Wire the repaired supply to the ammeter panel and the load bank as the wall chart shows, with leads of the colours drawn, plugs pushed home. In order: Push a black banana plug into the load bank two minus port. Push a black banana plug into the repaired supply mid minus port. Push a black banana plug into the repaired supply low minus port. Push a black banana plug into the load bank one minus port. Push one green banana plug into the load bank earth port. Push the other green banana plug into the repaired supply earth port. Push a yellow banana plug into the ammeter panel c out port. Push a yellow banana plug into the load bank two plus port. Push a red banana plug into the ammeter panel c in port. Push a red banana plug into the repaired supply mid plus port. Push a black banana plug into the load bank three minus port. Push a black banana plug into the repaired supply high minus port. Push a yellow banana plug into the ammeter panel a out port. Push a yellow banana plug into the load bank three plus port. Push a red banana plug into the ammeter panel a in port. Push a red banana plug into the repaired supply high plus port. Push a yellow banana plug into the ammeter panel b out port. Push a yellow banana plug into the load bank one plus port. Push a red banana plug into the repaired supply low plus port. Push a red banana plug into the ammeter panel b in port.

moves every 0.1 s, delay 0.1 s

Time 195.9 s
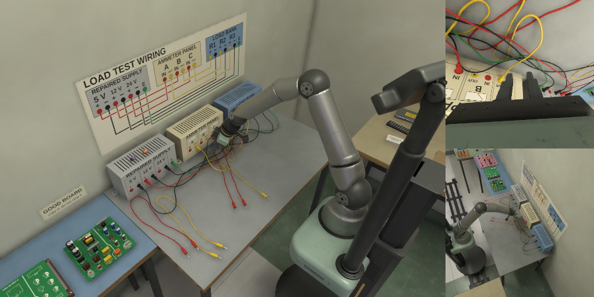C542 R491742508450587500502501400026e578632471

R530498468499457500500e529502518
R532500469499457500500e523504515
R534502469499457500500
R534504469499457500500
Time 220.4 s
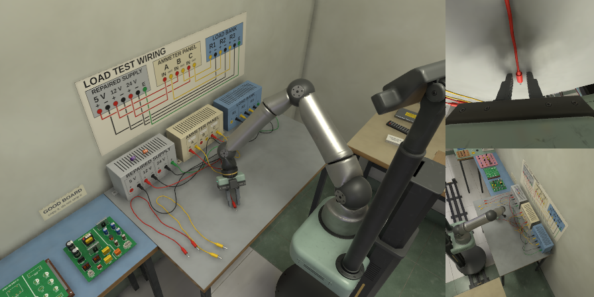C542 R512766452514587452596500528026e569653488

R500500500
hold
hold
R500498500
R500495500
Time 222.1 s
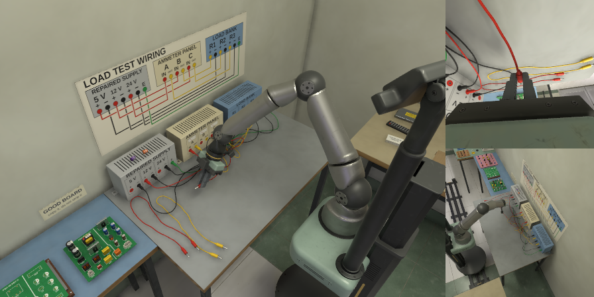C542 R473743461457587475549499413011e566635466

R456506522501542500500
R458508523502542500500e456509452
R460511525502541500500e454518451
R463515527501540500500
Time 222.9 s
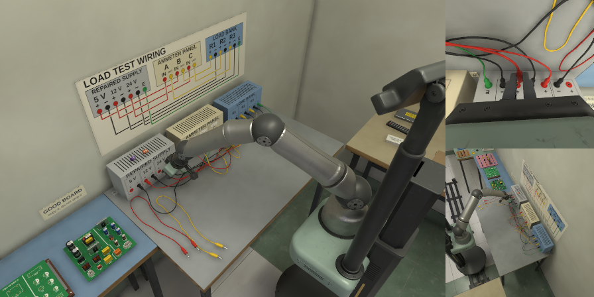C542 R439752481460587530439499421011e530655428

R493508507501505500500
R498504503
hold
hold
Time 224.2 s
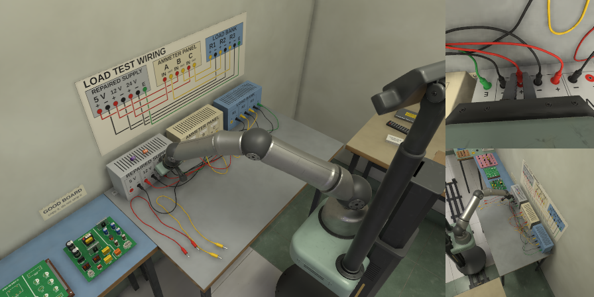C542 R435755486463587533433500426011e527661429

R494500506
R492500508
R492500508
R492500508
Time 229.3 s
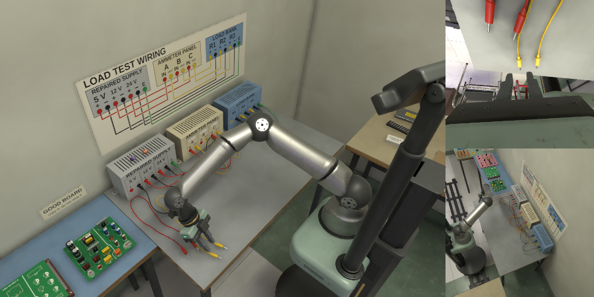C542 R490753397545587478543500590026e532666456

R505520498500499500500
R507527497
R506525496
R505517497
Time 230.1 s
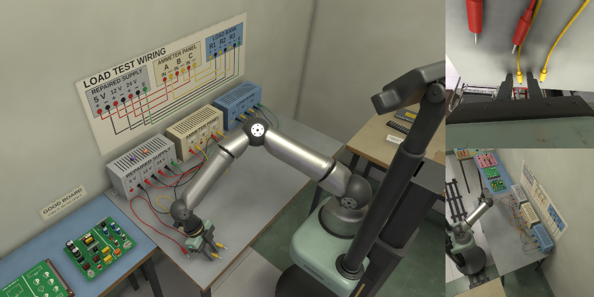C542 R493766395545587479542500591026e529671456

hold
hold
hold
hold
R500496501
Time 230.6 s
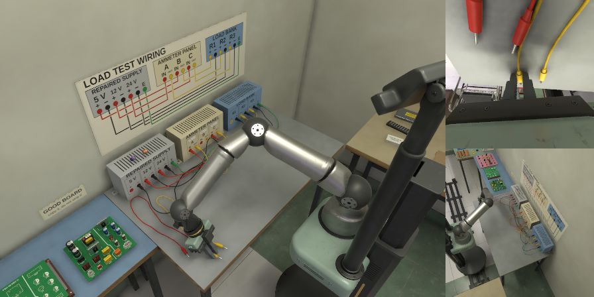C542 R493766395545587479542500591011e529671456

R500490502
R501483508500505500500
R503476515500511500500
R505472527500521500500
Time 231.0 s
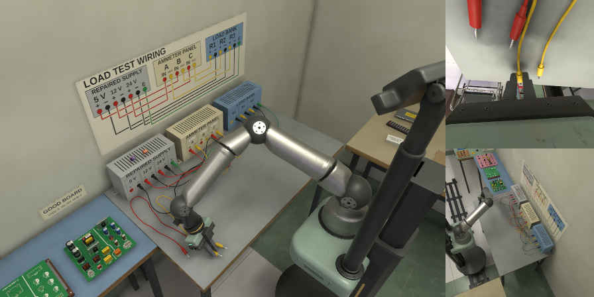C542 R493762397545587478545500589011e531668458

R505473539500530499500
R505477548499537499500
R505482551500541500500
R504485554500543500500
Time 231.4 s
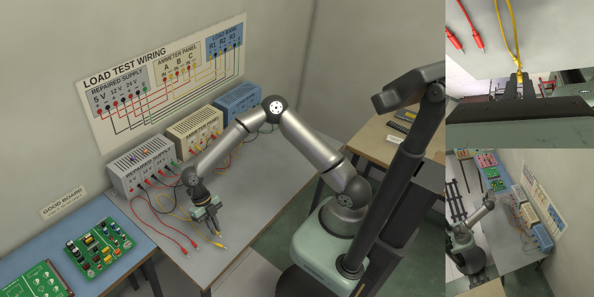C542 R495749416528587458583500556011e553652474

R503488556500542500500
R502491557500542500500
R502493558500542500500
R501495559500542500500
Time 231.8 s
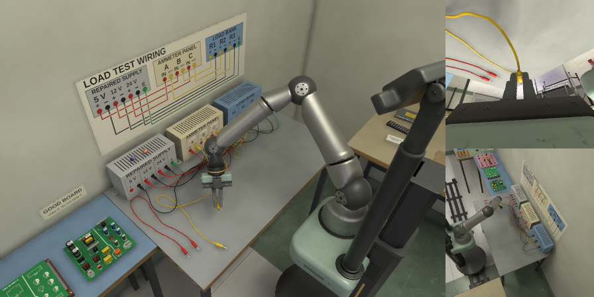C542 R496744441496587450600500493010e575642481

R500496561500542500500
R500498561500542500500
R500500562500542500500
R499500563500543500500
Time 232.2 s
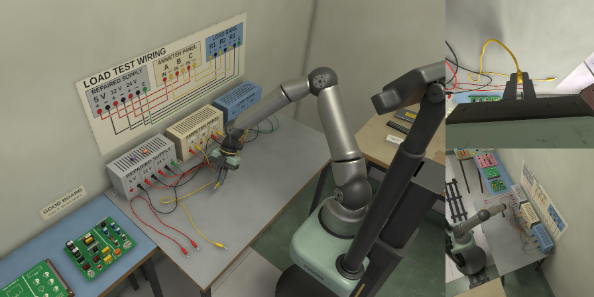C542 R496743468467586462575500434010e587636480

R499501563501543500500
R498504564501542500500
R497505564501542500500
R496507564501542500500
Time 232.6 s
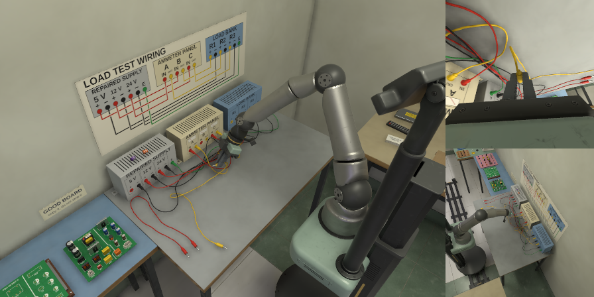C542 R495744493452586486526499404011e588634477

R495508562501542499500
R492511561500541499500
R490514557501539500500
R489515547501530500500
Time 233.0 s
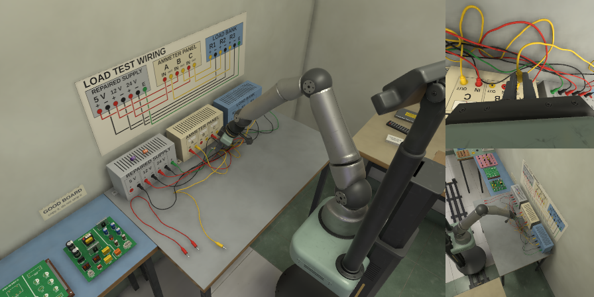C542 R492748524455587521456499410011e568637470

R487514535501521500500
R489512522501512499500
R490510511501505499500
R494506504
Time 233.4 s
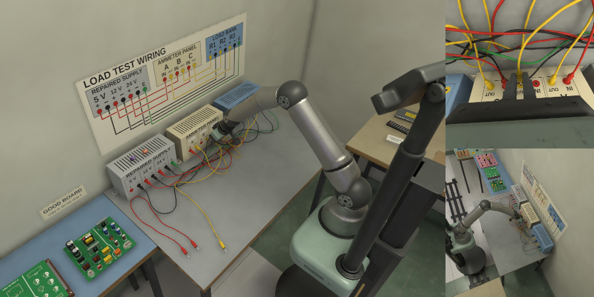C542 R488754538463587534432500426011e555645468

hold
hold
hold
hold
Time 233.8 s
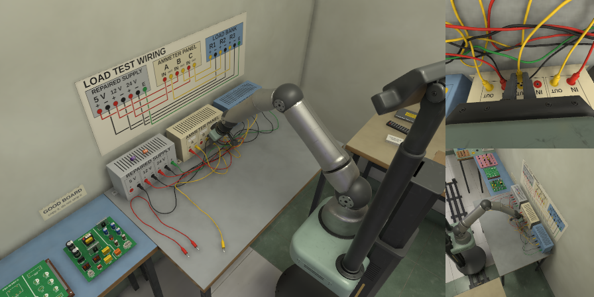C542 R487755539463587534432500427011e554645468

hold
R499500501
R497500503
R496500504
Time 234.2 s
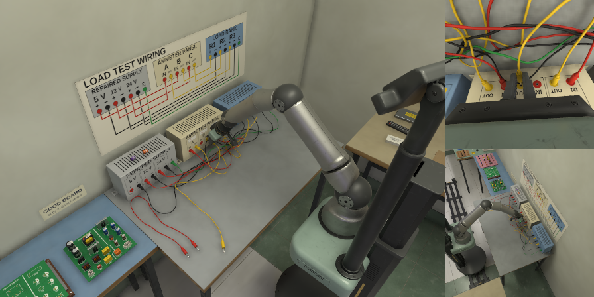C542 R486755539463587534432500426011e554646468

R495500504
R497500503
hold
hold
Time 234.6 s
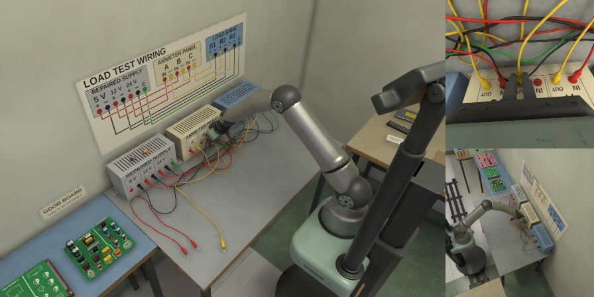C542 R485755540463587534432500426011e553647468

R497500503
R494500506
R492500508
R492500508
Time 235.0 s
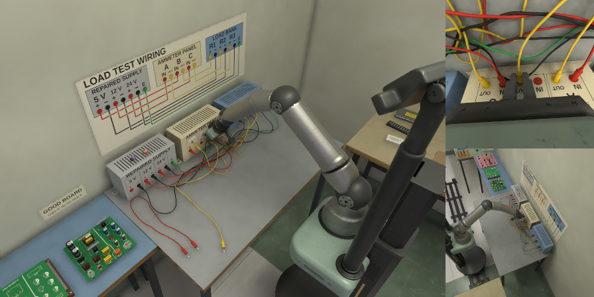C542 R483755542464587533432500426011e552648469

R492500508
R492500508
R494500506
R497500503
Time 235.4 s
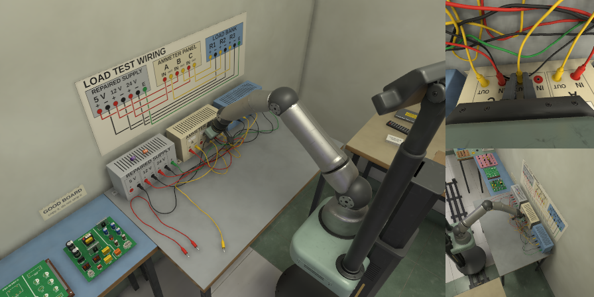C542 R482755542464588533432500426011e551650469

R498500503
hold
hold
hold
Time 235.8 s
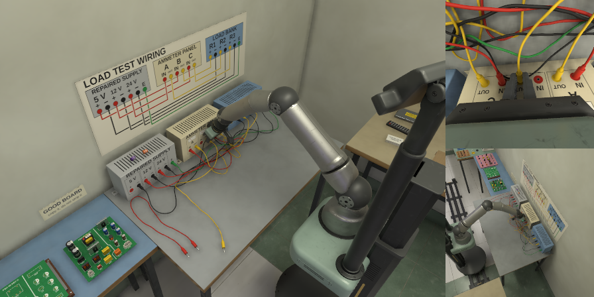C542 R482755542464587533432500426011e552649469

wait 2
R496500504
R495500505
R494500506
hold
R496500504
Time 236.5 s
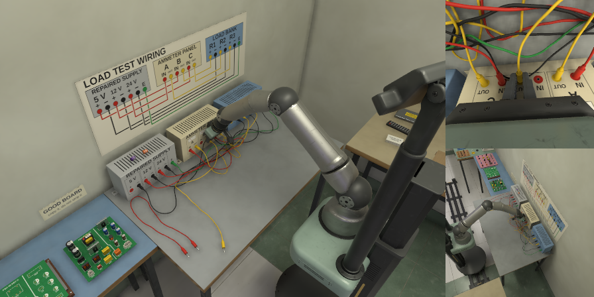C542 R482755543464587533432500426011e551650469

R497500503
hold
R498500502
hold
hold
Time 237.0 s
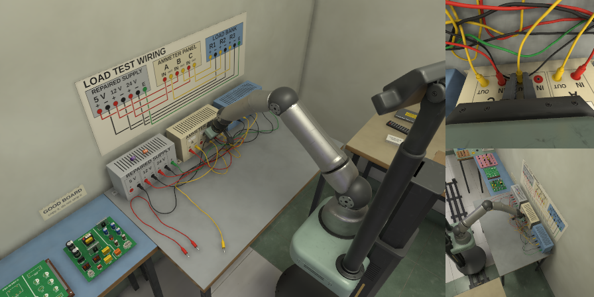C542 R482755543464587533432500426011e552650469

R500500500500500500500
hold
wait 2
R500500500500500500510
R500500500500500500507
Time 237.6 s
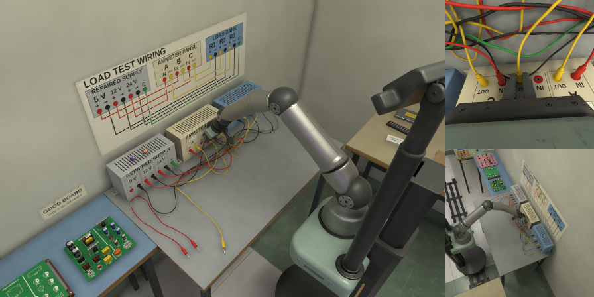C542 R482755543464587533432500426011e552649469

hold
hold
R501501499
R505502495501500501500
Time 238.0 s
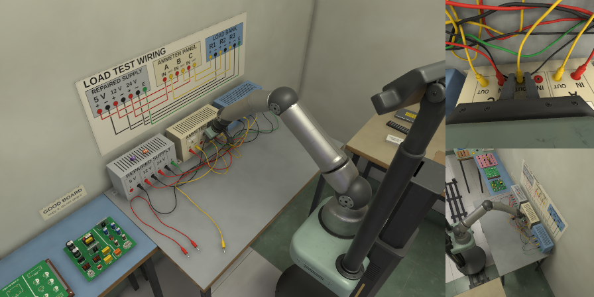C542 R482755543464587533432500426018e552649469

R509502492
R511502490
R510503490
hold
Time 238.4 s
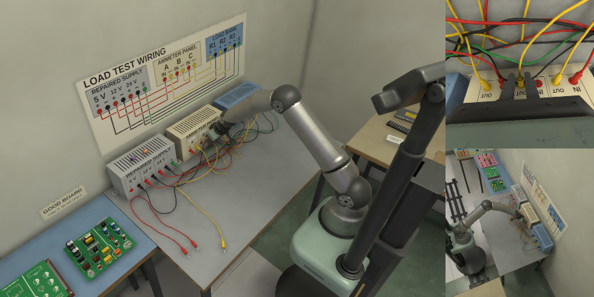C542 R486756539463586534432500426018e554646468

hold
R500501500
hold
R500500500500500500482
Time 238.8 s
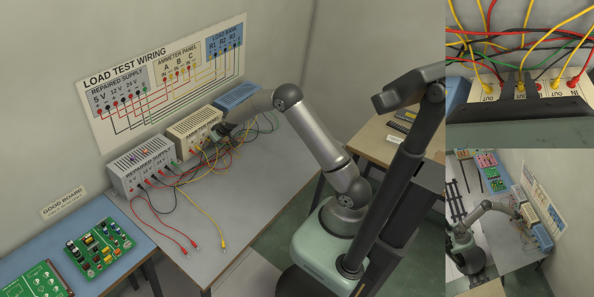C542 R487756538463586534432500426018e555646468

hold
hold
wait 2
R498500502
R497500503
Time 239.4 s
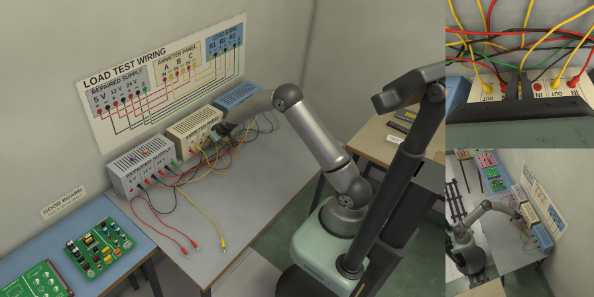C542 R487756538463587534432500426006e555646468

R496500505500500500500
R494500506
R493500507
R491500508
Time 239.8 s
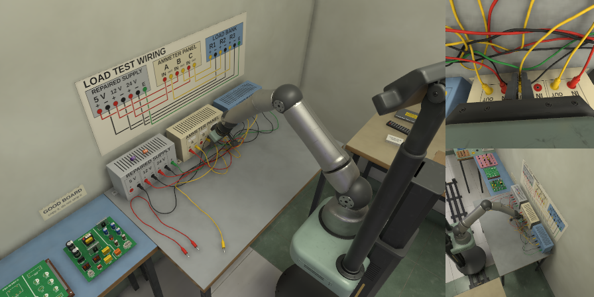C542 R487756538465588532432500426006e554647468

hold
R492500507
R495500505
R496500503
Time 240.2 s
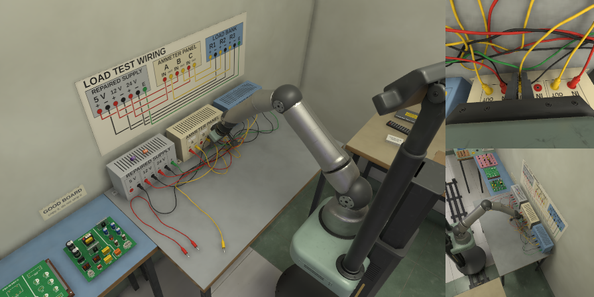C542 R487756538465588533432500426006e554646468

hold
hold
R500501500500500500500
hold
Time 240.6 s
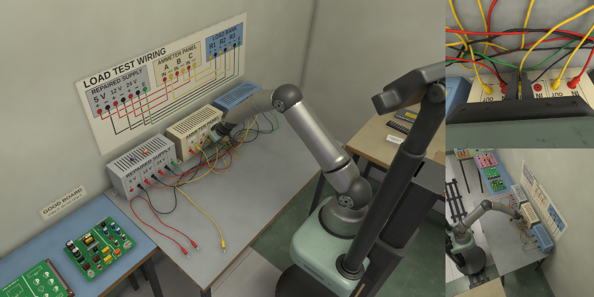C542 R487756538464587533432500427006e554646468

hold
hold
R500500500
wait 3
R500500500500500500518
hold
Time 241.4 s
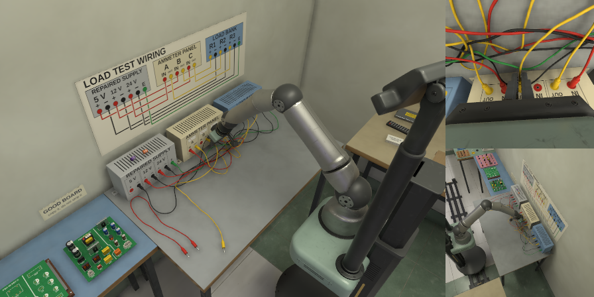C542 R487756538464587533432500426006e554646468

hold
hold
hold
R498498502
R495496505501500501500
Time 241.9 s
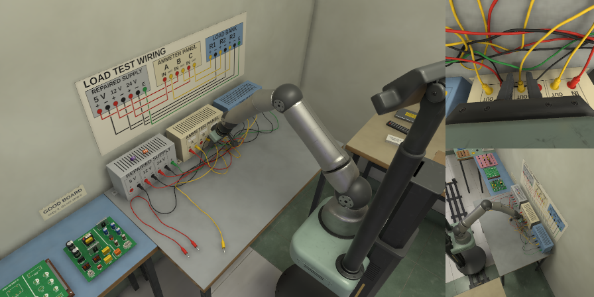C542 R487756539464587533432500426024e554646468

R492496507
R490497508
R490498508
R492501505
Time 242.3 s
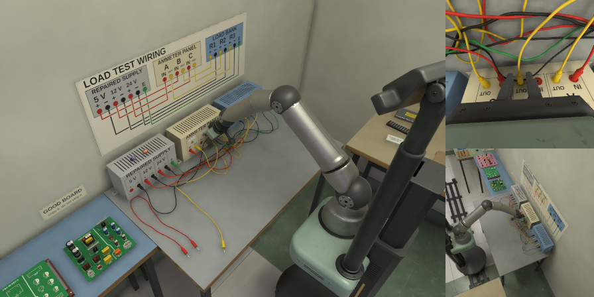C542 R483755541463587534432500427024e553648469

R495504503
R498506502
R500509501
R500510500
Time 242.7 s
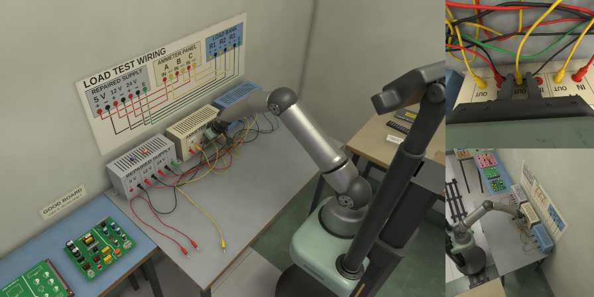C542 R481757543463587534432500426023e551651470

R500511500
R501512500
R500509500
R500503500
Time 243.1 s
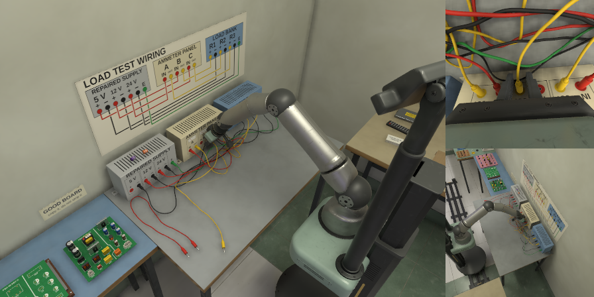C542 R482761543463587534432500426024e550653471

R500502500
hold
hold
R501493500
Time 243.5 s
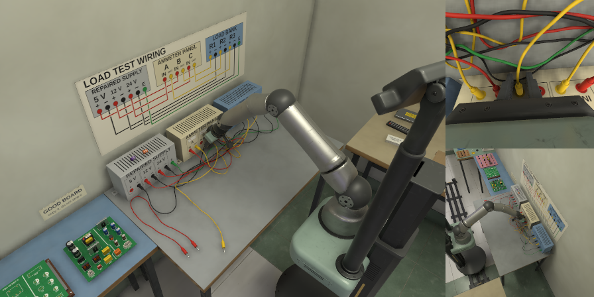C542 R481762543463587534432500426024e550653471

R502487499
R503484499
R502486499
R501492500
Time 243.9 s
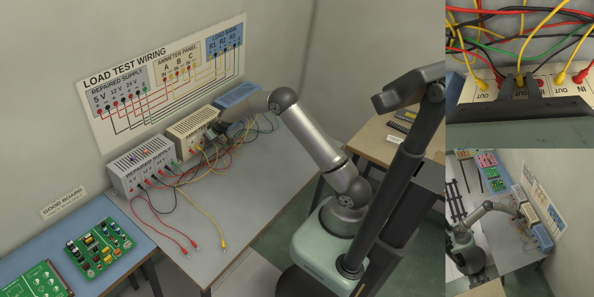C542 R483756542463587534432500427024e552649470

R500497500
hold
hold
R499500500500500500476
hold
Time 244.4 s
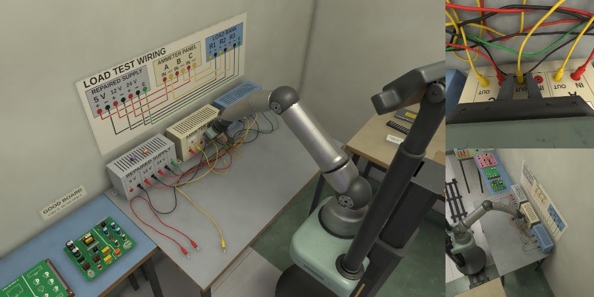C542 R483755542463587534432500426021e552649469

R500500500
hold
R499500501
R498500502
R496500503
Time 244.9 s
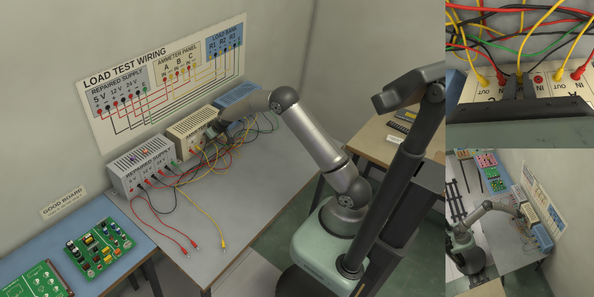C542 R483755542463587534432500426011e552649469

R495500505
hold
R498500502
R499500501
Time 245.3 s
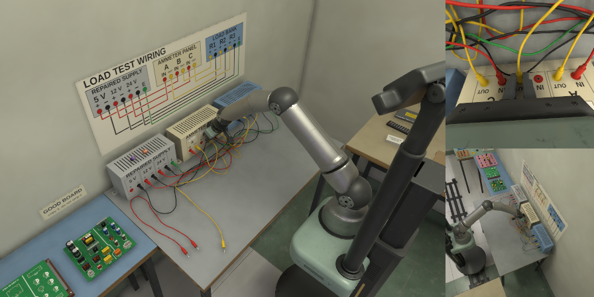C542 R482755543464587533432500426011e552650469

hold
hold
R499500501500500500515
hold
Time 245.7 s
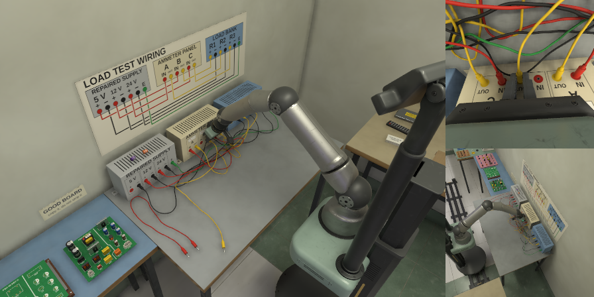C542 R482755543464587534432500426013e552649469

hold
hold
R502498498
R504494495
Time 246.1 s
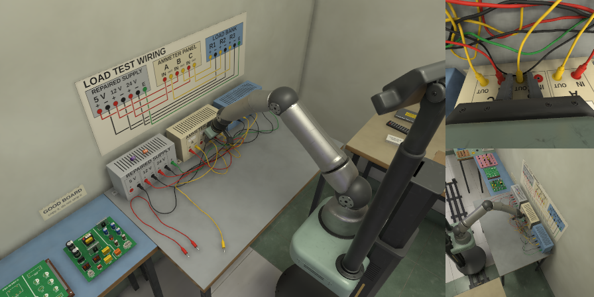C542 R482755543464587534432500427026e552649469

R506487488500499500500
R508482479500498500500
R508480466500494500500
R508481452500486500500
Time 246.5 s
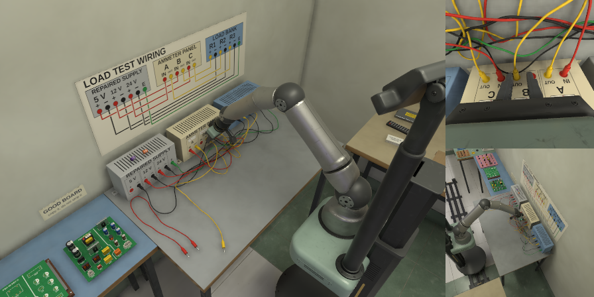C542 R485748536462587533434500425026e555643466

R508485443500478500500
R506489437500470500500
R505493434499465500500
R505495433499463500500
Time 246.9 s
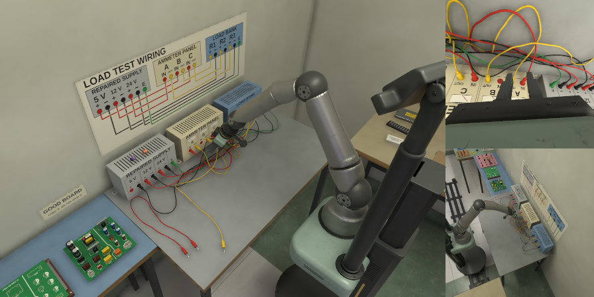C542 R488743509453587517467501406026e570632463

R504497432499462500500
R504499432499462500500
R504501432499462500500
R505503432499462500500
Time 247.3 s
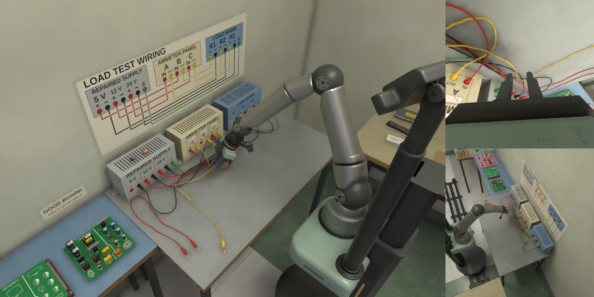C542 R491742476453587486530500404026e584629469

R505505432499462500500
R506506433499462500500e491509509
R506507434499462500500
R506508434499462500500
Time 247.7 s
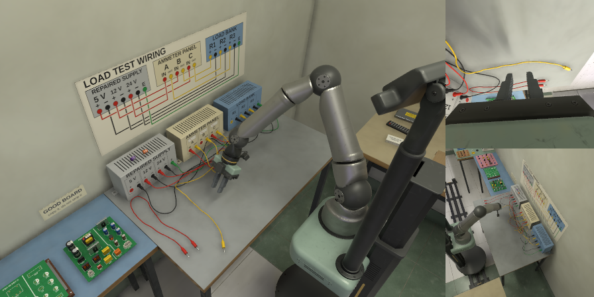C542 R494744450466587464572500431026e583632472

R507510437499463500500
R508512439500463500500
R507513446500465500500
R507513455500469500500
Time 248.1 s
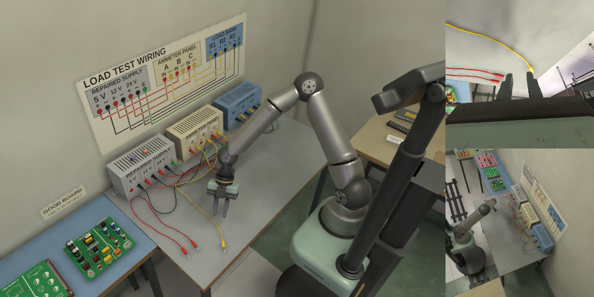C542 R498749419494587451599500488026e567641474

R505510468499476500500
R504507480499484500500
R502504490500492500500
hold
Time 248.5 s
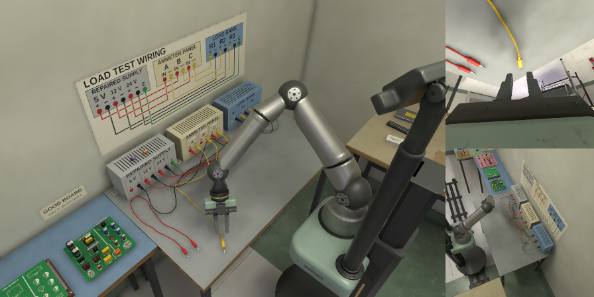C542 R500753410507586450599500514026e559645473

hold
R500500501500500500500
hold
R500503499
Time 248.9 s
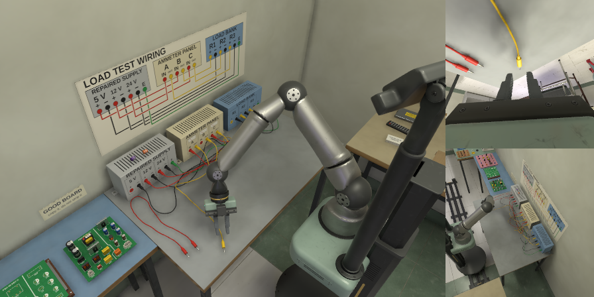C542 R500753409508587451599500515026e558646472

R500508497
R500517495500501500500
R501526493
R501527493
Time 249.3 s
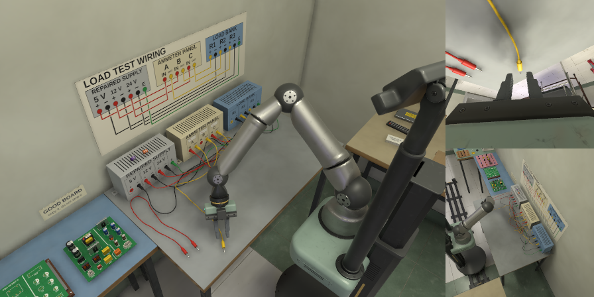C542 R500758408507587451599500514026e556648472

R501519494
R501511496
hold
hold
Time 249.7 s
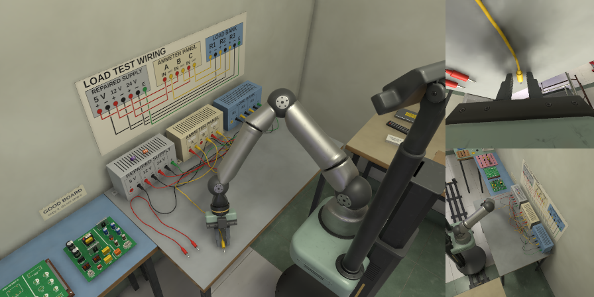C542 R501766405507587451599500514026e551653472

hold
R500500500500500500474
hold
hold
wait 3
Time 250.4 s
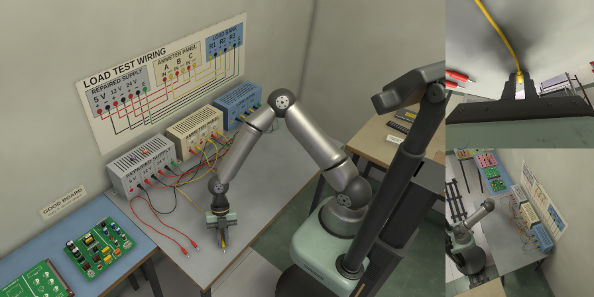C542 R501766405507587451599500514011e551653472

R500497501
R500492501
R502485507500502500500
R505478516500506500500
